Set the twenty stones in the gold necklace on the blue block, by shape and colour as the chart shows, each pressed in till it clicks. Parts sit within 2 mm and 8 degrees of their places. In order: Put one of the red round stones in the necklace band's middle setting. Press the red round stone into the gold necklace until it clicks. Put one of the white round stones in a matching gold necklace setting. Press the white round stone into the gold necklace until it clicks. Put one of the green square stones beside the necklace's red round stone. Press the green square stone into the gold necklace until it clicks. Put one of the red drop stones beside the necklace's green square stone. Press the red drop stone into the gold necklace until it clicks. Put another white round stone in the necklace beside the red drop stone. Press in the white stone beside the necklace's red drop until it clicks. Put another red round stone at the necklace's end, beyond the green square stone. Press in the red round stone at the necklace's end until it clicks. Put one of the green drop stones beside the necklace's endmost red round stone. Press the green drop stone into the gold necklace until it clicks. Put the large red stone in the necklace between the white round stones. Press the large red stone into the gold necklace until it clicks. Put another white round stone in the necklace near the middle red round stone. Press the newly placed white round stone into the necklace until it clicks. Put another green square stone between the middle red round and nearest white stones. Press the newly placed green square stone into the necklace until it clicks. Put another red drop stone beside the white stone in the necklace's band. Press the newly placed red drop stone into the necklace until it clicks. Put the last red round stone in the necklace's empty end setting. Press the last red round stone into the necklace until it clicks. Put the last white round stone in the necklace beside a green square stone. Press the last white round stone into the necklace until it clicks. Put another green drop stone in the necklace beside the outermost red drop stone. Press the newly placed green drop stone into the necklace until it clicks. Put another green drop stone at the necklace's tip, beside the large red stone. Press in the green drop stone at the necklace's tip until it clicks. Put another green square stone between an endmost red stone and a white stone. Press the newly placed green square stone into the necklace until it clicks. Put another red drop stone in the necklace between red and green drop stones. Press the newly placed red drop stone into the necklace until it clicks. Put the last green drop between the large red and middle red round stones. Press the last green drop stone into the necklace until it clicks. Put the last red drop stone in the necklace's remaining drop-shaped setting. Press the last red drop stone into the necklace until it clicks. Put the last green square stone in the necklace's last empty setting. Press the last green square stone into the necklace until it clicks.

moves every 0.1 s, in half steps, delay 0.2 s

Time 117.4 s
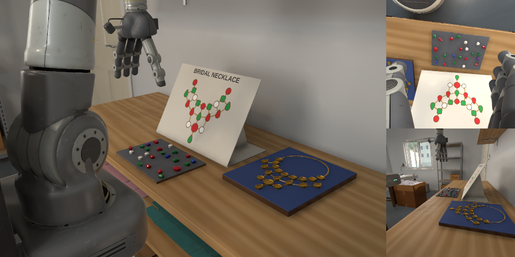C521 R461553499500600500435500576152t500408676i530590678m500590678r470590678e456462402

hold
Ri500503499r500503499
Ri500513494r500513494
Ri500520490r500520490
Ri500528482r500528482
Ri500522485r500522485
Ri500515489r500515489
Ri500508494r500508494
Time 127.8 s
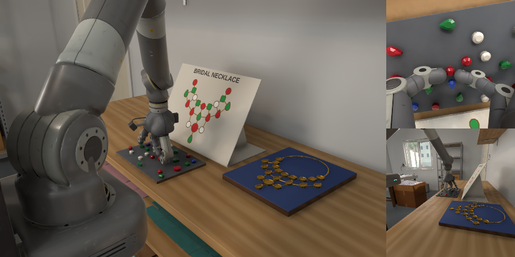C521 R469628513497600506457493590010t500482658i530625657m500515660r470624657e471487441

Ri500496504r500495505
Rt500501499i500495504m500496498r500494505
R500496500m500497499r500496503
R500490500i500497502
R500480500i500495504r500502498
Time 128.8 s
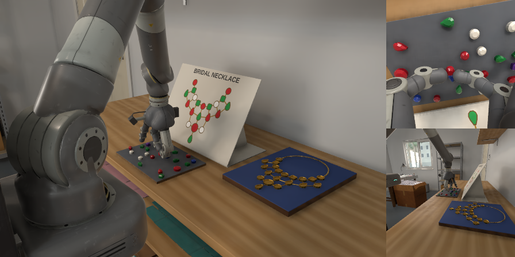C521 R471623513497600507459493591008t500482658i530615665m500514660r470614666e471485437

R601500452499482502500
R606500441500472500500
R605496429500468500500
R600494423500468500500
R597494417500474500500
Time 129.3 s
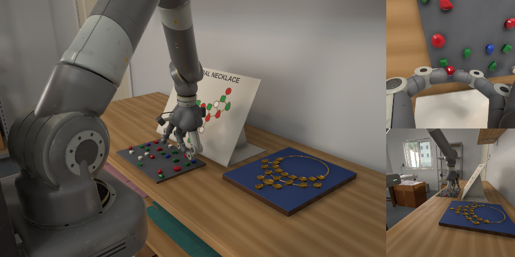C521 R494621502496600506450493586008t500482658i530615665m500514660r470613666e483483429

R593492416500480500500
R590492413498488499500
R592496413
R597500420499512502500
R603502435499528502500
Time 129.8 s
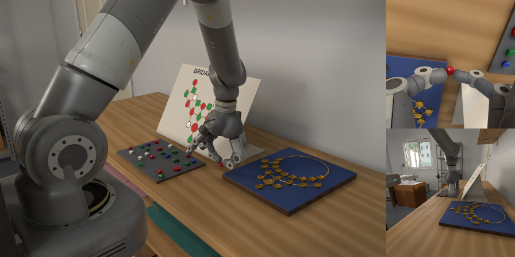C521 R521619480495600506431493572008t500482658i530615665m500514660r470613666e496480412

R609504464498546499500
R609504498498558499500
R602504529498560499500
R584506546500554500500
R559506545501540498500
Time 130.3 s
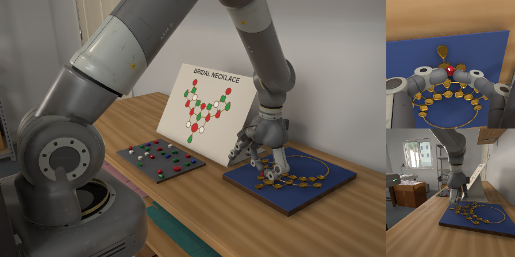C521 R550620467497600506458493590008t500482658i530615665m500514660r470613666e505484406

R537504534500524497500
R518500518500512497500
hold
hold
hold
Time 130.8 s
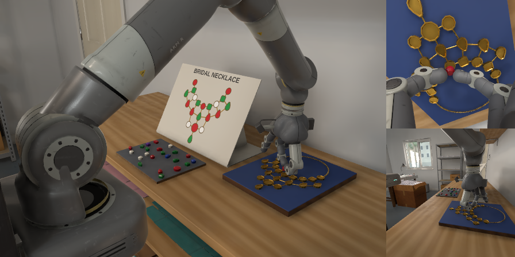C521 R564621476499600506489494599008t500482658i530615665m500514660r470613666e510493414

R500506500
R500514500
R500516500
R500512500
R500510500
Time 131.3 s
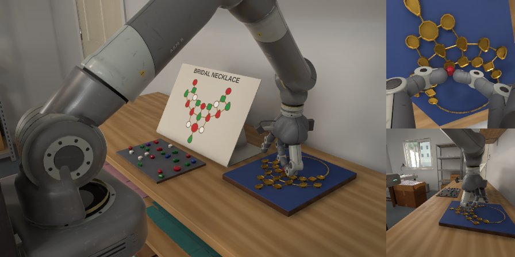C521 R565622476499600507489493599008t500482658i530615665m500514660r470613666e510493415

R500508500
hold
hold
R500500500
hold
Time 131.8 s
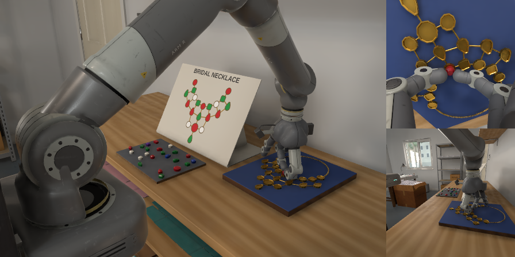C521 R565625476499600507489493599008t500482658i530615665m500514660r470613666e511495415

Ri500499500m500498499r500504497
Rt500501500i500499500m500499500r500502499
R500502500t500499500i500501500m500501500r500501500
Rt500497500m500502500
R500498500t500496500m500504500r500499501
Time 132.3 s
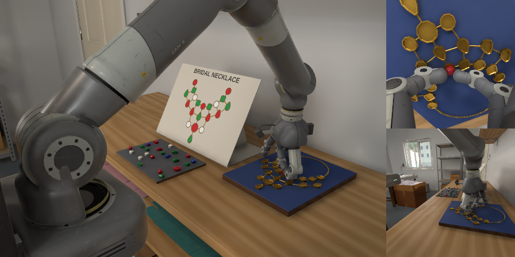C521 R565625476499600507489493599008t500482658i530613666m500514660r470615666e511495415

R500492500t500497500m500503500
R499486504t500499500i500503498m500503500r500504497
R495488515i500506495m500501500r500507494
R495492525i500506495r500508494
R495498522i500505496
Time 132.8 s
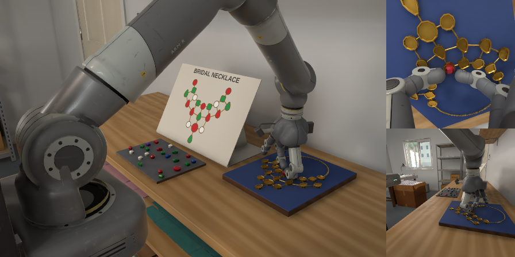C521 R564623476500600507489493599015t500479658i530616664m500517660r470614666e511494415

R497504516i500505496r500505496
R499512507i500504496r500505496
R500518500
R500522500i500503497
R500526500i500503497
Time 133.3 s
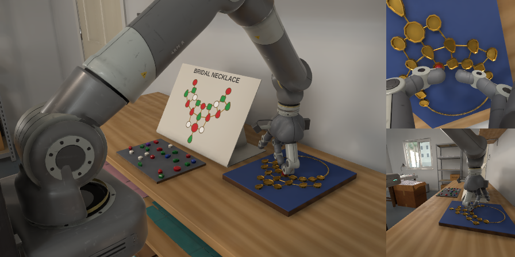C521 R563623481499600507489493599015t500480657i530622659m500518660r470623659e510495418

Rt500499503
Rr500502498
Rt500498506i500503497
Rt500497506
Rt500497507
R499514504t500496507i500503497
R499508504t500496508
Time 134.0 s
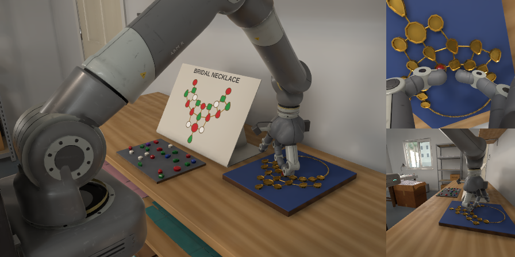C521 R564624480500600506489494599013t500482655i530620661m500518660r470622659e510496418

R500502503t500495507i500503497
R497496500502502501500i500503497
R482492493502512501500i500506494
R463490482502524501500
R437490475503540500500t500498500
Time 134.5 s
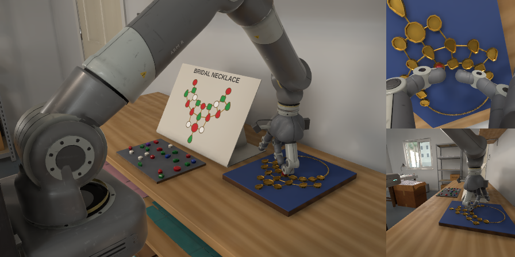C521 R563622481500600506490494599015t500480660i530618663m500518660r470622659e510495418

R415490467501554498500t500502497r500503497
R396488461500564500500t500503496
R382482462499568502500
R375478467499566502500
R373478479499558502500
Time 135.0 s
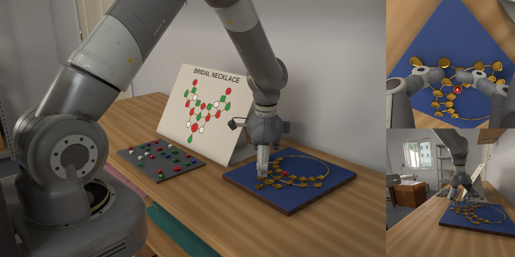C521 R544620473503600507531492595016t500478660i530619662m500518660r470622659e496482416

R377482500499540502500t500500499
R380486524497520500500
R386492550497496500500
R395500571499476502500
R405508584499462502500
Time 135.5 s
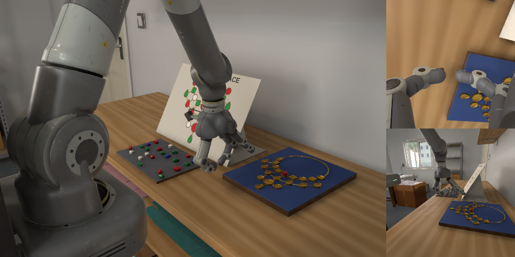C521 R511615471506600506570492571015t500480658i530619662m500518660r470622659e471469415

R411512589499458502500
R409516591500458503500
R409518591502460501500
R411518589502466501500
R406518588502472501500
